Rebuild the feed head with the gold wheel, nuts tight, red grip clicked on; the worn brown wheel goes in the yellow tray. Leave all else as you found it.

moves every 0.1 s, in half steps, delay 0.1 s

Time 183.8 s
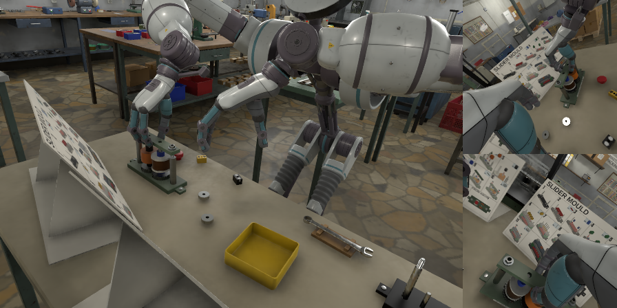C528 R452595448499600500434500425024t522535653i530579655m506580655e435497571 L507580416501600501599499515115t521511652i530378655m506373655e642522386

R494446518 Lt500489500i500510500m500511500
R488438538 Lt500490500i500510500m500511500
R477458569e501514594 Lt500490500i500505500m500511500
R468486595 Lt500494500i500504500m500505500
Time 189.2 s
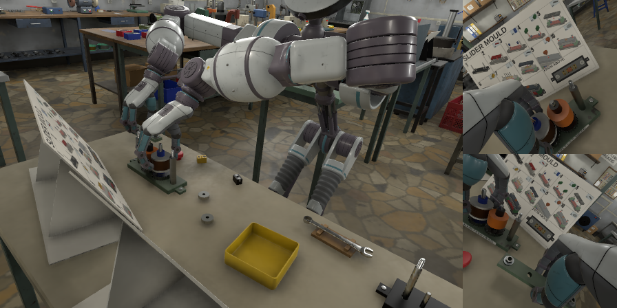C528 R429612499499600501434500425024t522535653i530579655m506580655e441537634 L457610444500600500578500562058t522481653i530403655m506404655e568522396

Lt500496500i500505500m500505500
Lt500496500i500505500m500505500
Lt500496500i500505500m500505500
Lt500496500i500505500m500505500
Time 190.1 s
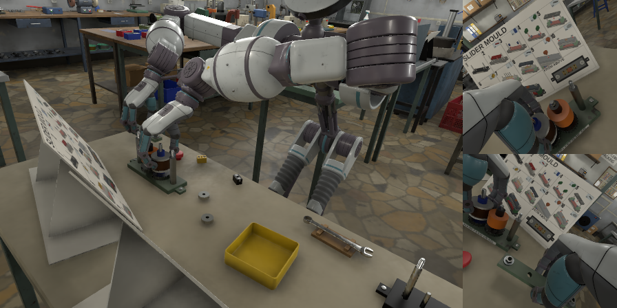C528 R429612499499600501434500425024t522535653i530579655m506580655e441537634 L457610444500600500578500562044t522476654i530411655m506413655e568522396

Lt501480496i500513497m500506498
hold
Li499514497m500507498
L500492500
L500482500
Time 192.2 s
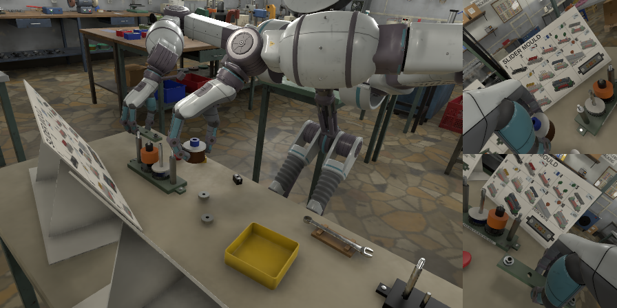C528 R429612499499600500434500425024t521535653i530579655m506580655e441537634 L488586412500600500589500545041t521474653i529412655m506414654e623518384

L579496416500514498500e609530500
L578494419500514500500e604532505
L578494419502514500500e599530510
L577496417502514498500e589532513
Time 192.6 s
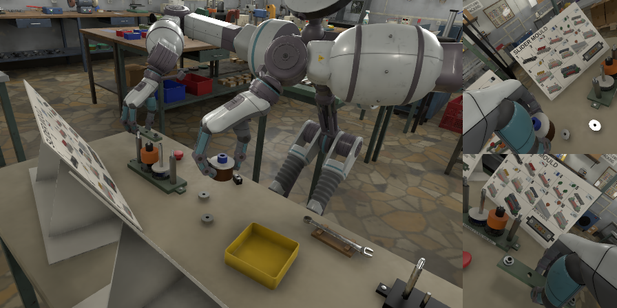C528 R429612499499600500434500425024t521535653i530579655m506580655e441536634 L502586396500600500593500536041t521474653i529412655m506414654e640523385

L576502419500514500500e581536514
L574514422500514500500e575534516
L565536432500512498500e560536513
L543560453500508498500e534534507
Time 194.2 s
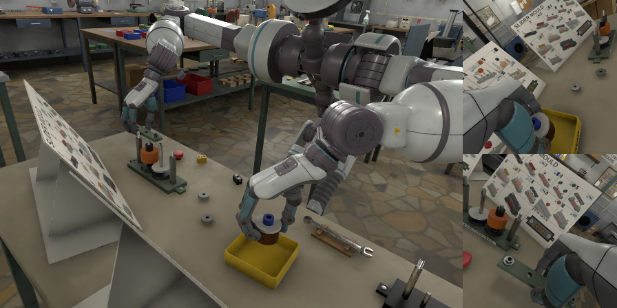C528 R429612499499600501434500425024t521535653i530579655m506580655e441537634 L525606372500600500598499521041t521474653i529412655m506414654e663539388

L502552500500502500500
L500546502
L500534502
L500520502
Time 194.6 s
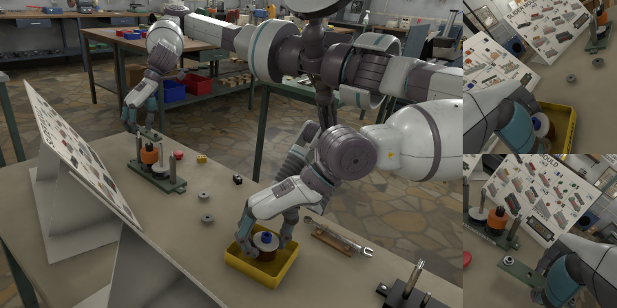C528 R429612499499600501434500425024t521535653i530579655m506580655e441536634 L526617372501600501598499520041t521474653i529412655m506414654e662542388

L500512502
L500504502
hold
hold
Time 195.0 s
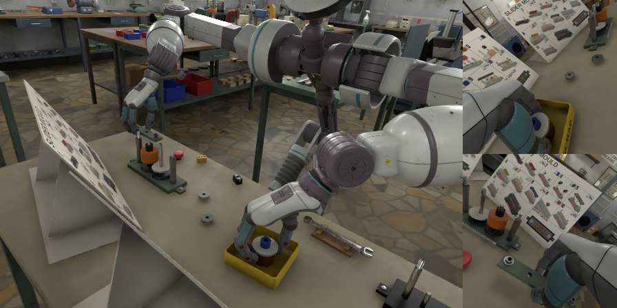C528 R429612499499600501434500425024t521535653i530579655m506580655e441536634 L526620372500600500598500520041t521475653i529412655m506415654e662543388

L500502500t501486497i500510498m500504498
Lt500495499i500503499m500501499
Lt500501500i500499500m500499500
hold
Li500499500m500499500
Lt500501500i500499500m500499500
Lt500502500i500497500m500496500
Lt500506500i500494500m500491500
Lt500507500i500492500m500490500
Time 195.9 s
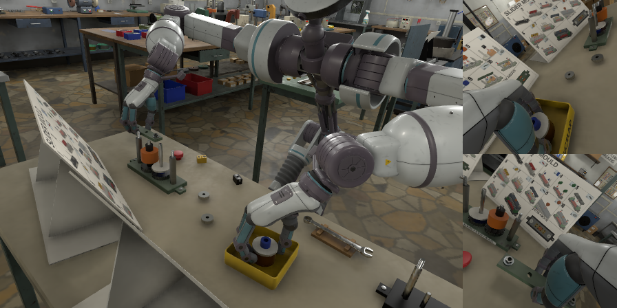C528 R429612499499600501434500425024t521535653i530579655m506580655e441536634 L526620372500600500598500520047t521477653i530409655m505412654e662543387

Lt500504500i500495500
Lm500496500
Lm500496501
L500498500
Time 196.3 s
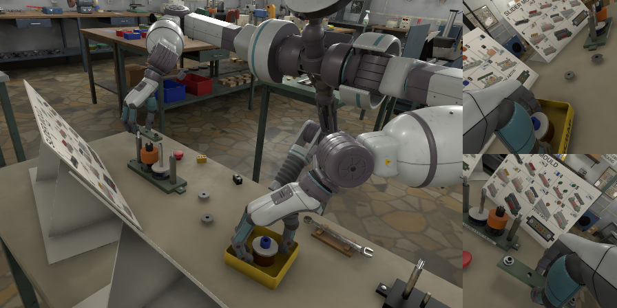C528 R429612499499600501434500425024t521535653i530579655m506580655e441536634 L526620372500600500598500520060t521483653i530402655m506404654e662543387

L500488500
L500476500m500497500
L500454500e503480503
L502434500m500501500
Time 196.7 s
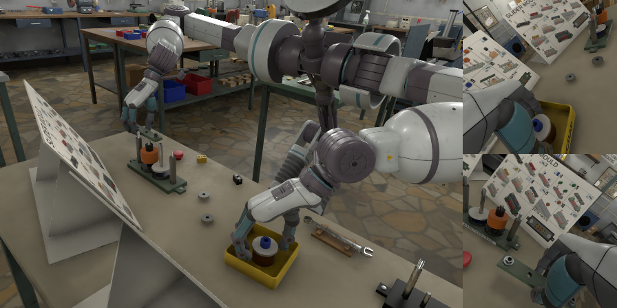C528 R429612499499600501434500425024t521535653i530579655m506580655e441536634 L526615372500600500598500520061t521483653i530402655m506400655e663541388

L502418500
L503414497500498500500
L510418473500492500500
L523434446500486500500e514480509
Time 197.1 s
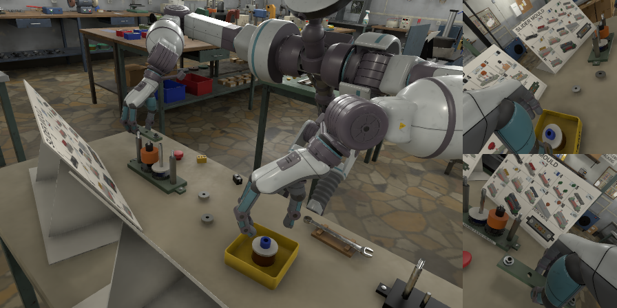C528 R429612499499600501434500425024t521535653i530579655m506580655e441536634 L526600372500600500598500521061t521483653i530402655m506401655e664538389

L533458421500478500500
L542482404500472500500
L544496396500470500500
L544500396500470500500e509500504
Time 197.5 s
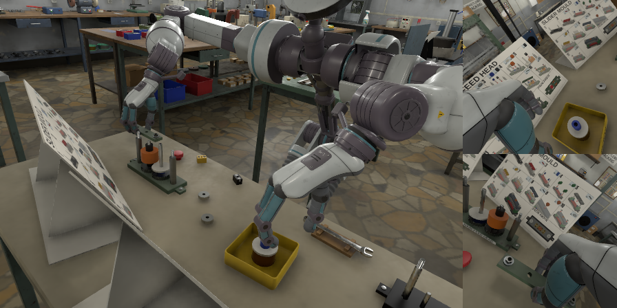C528 R429612499499600501434500425024t521535653i530579655m506580655e441537634 L533592354500600500593500537061t521483653i530402655m506402655e668536391

L544502396500470500500e507500503
L544500396498470500500e500500500
L544502396498470498500e498502498
Re500506500 L544500398498470498500e493498497
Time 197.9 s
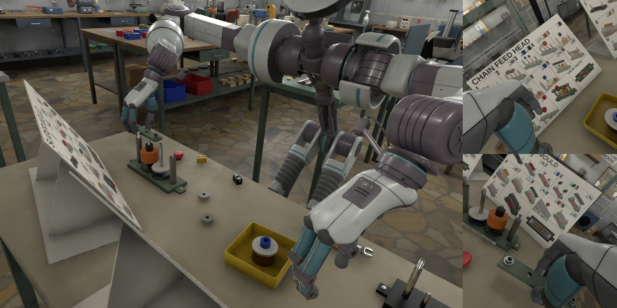C528 R429612499499600501434500425024t521535653i530579655m506580655e441536634 L544592329500600501581500559061t521483653i530402655m506402655e669537391

L544500396498470498500e489494496
L544502396498470498500e484500493
L542500396498470500500e480496492
L542502396498470500500e478494493
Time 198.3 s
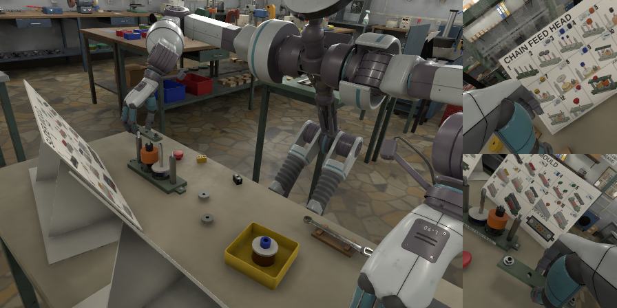C528 R429612499499600501434500425024t521535653i530579655m506580655e441537634 L554592307500600502566499575061t521483653i530402655m506402655e665536390

L544500396498470498500e469494489
L544500396498470498500e462496486
L542502396498470498500e456496485
L542502396496470499500e451496484
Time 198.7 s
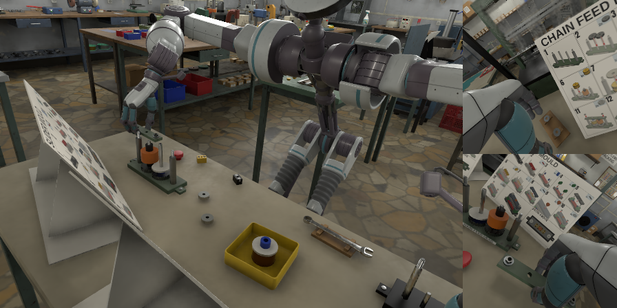C528 R429612499499600501434500425024t521535653i530579655m506580655e441537634 L562592287499600502550499587061t521483653i530402655m506402655e660535388

L542502396496470499500
L544504396498470498500
L542512398498472498500
L537526403498472498500
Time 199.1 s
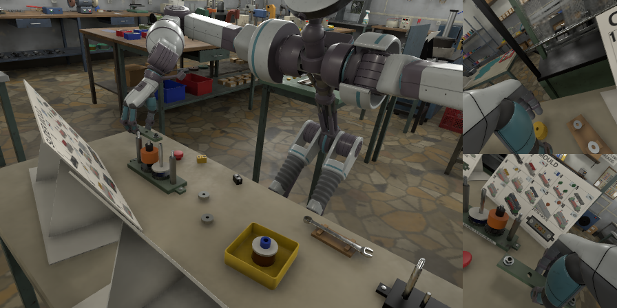C528 R429612499499600501434500425024t521535653i530579655m506580655e441537634 L573593263499600502528498596061t521483653i530402655m506402655e643537383

L528552426497478497500e423526485
L518568453495486497500e446530488
L509560475496494499500e477528497
L502542491
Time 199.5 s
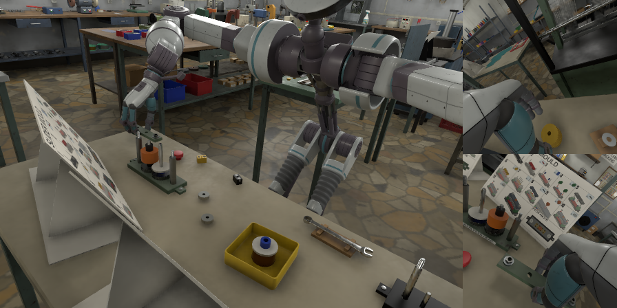C528 R429612499499600501434500425024t521535653i530579655m506580655e441537634 L577605251500600501517499599061t521483653i530402655m506402655e630543380

L500520500
hold
L500500500
hold
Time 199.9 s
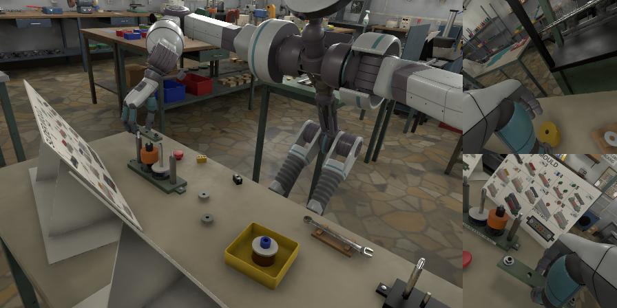C528 R429612499499600501434500425024t521535653i530579655m506580655e441537634 L577607251500600500517500599061t521483653i530402655m506402655e630544380

hold
hold
L502508498i500499500m500499500
L503518493
L504532491500498498500
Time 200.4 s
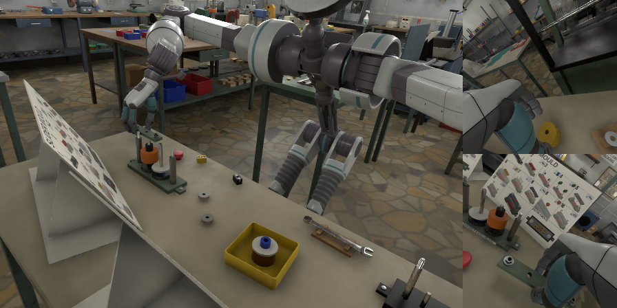C528 R429612499499600501434500425024t521535653i530579655m506580655e441537634 L577609250500600500517500599061t521483653i530402655m506401655e629545380

L504542491
L503544493
Rt503523493m500492498 L503540495
L502530500
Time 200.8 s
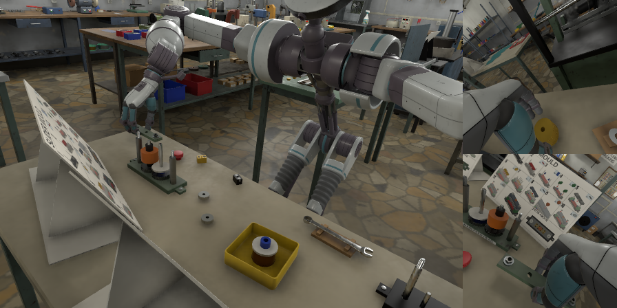C528 R429612499499600501434500425024t521535653i530579655m506580655e441537634 L578618249501600500516500599062t521483653i530401655m506401655e626550380

L500524502
L500512500
hold
hold
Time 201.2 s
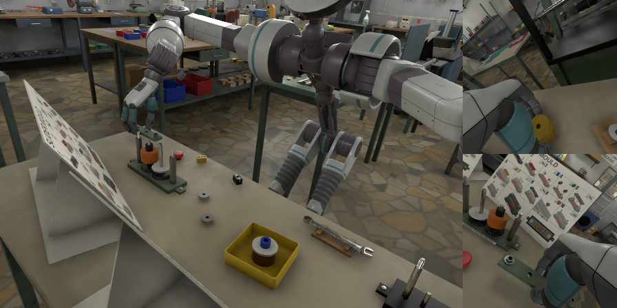C528 R429612499499600501434500425024t522535653i530579655m506580655e441537634 L578621249501600500516500599062t521483653i530401655m506401655e626552380

hold
Lt500496500i500503500m500504500
Lt500495500i500505500m500506500
Lt500495500i500505500
Lt500496500i500505500m500506500
Lt500496500i500505500m500506500
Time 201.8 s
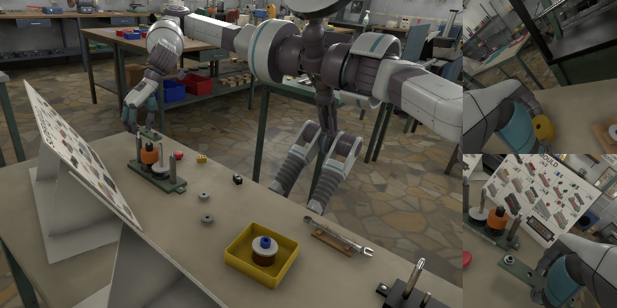C528 R429612499499600501434500425024t522535653i530579655m506580655e441537634 L578621249501600500516500599052t521478654i530406655m506406655e626552380

Lt500496500i500505500m500506500
Lt500501500i500505500m500506500
Li500505500m500506500
Lt500496499i500502499m500501499
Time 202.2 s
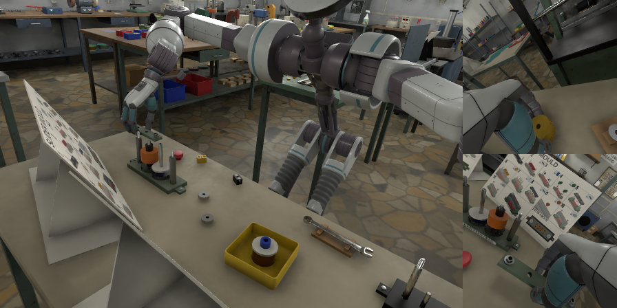C528 R429612499499600501434500425024t522535653i530579655m506580655e441537634 L578621249501600500516500599045t521477654i530411655m506413655e626552380

Lt501487498i500504499m500502499
Lt501480496i500508498m500503498
Lt502480496i500510498m500505498
Lt501481497i500511498m500506498
